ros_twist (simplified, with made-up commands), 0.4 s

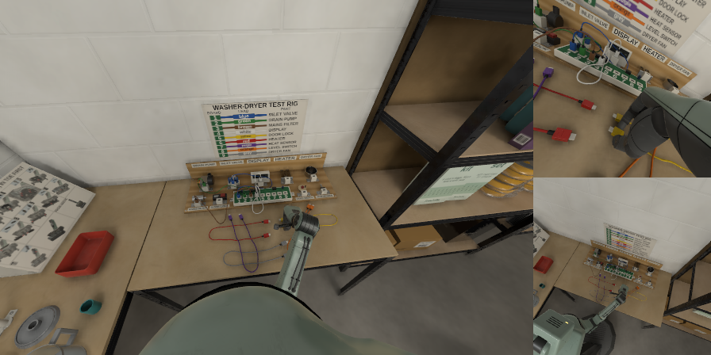R 500 -239 842, 4 13 -99, 95 -32 -1, 4, tips 20 40 148, 21 73 150, 8 53 81, -13 49 73. Base. Head -17 46. Camera 107 -24 1627, 67 -20 -72, -29 -96 0

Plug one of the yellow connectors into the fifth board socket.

twist: {linear: {x: 0.060, y: -0.076, z: 0.033}, angular: {x: 0.01, y: 0.00, z: -1.11}}
gripper: {position: 0.000}
thumb: {thumb_x: 0.002, thumb_y: 0.008, thumb_z: -0.002}
index: {index_x: 0.002, index_y: -0.008, index_z: -0.002}
middle: {middle_x: 0.000, middle_y: 0.002, middle_z: -0.006}
ring: {ring_x: 0.000, ring_y: 0.003, ring_z: -0.004}
cmd_vel: {linear: {x: 0.000, y: 0.000}, angular: {z: 0.000}}
head: {pan: 0.00, tilt: 0.00}
